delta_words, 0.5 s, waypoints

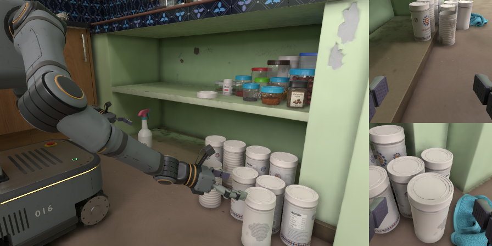R 158 371 615, 92 34 21, 22 0 -97, 106. L -325 351 1178, 86 29 -41, -44 4 -90, 106. Camera 599, 0 27 96, 100 0 0

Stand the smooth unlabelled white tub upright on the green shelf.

R right 5 down 68 L down 67 tipaway 0
